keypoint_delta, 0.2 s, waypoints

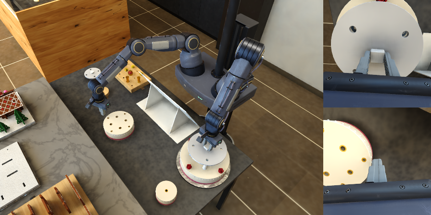R -353 1145 968, 0 100 0, -90 0 43, 0. L 239 1059 676, 0 100 0, -61 0 79, 29. Base. Camera 1235, 0 75 66, 100 0 0

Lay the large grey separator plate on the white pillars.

R500500500504500498496500502 L499502500519499477483499524 B500500500
